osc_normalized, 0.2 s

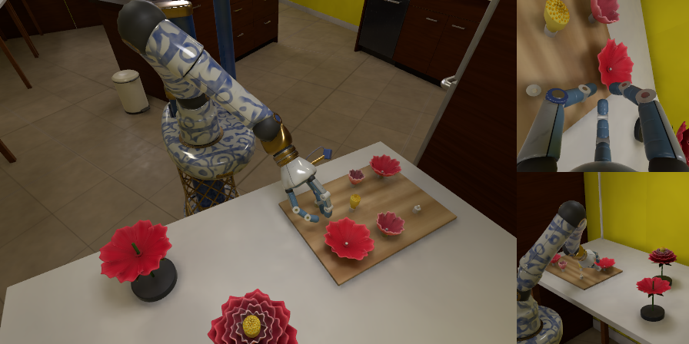R 551 212 77, 70 30 -65, 64 -67 38, 22, tips 0 -19 146, 17 10 147, -16 9 147. Base. Camera 902 -59 619, -69 22 -69, 33 94 -3

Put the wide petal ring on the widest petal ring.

[0.003, 0.001, -0.003, 0.000, 0.000, 0.000, 0.69, 0.000, 0.000, 0.000, 0.000, 0.000, 0.000, 0.000, 0.000, 0.000, 0.000, 0.000, 0.000]
